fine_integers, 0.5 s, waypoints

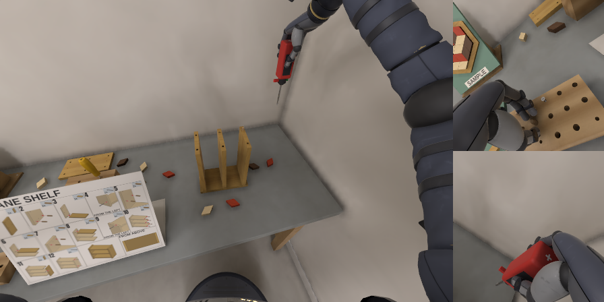R 702 -198 483, 0 0 -100, 97 25 0, 34, tips 25 29 122, 23 79 125, 4 78 125, -12 65 120, -27 73 109. L 192 811 56, 0 1 -100, -94 -34 0, 16, tips 15 -31 124, 24 -62 126, 6 -62 125, -10 -40 66, -21 -39 60. Base. Head 0 47. Camera 131 1 670, 68 0 -73, 0 -100 0
70211,-19754,48264,-19278,-24796,-58,3424,2537,2906,12242,2252,7884,12548,430,7777,12543,-1211,6520,12044,-2712,7256,10943,19165,81060,5601,-25669,18017,53,1626,1544,-3110,12420,2396,-6230,12556,629,-6242,12523,-969,-3985,6587,-2127,-3911,5967,0,0,0,-3,8211

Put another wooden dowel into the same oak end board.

70172,-19868,48417,-19281,-24797,-78,1866,2620,7499,9412,2022,4236,11422,505,6557,12232,-1206,6524,12045,-2706,7271,10942,19008,81067,5468,-25664,18007,71,1457,1537,-3260,12417,2397,-5977,12556,628,-6045,12522,-973,-3976,6585,-2067,-3921,5972,-29,3,9,-11,8213
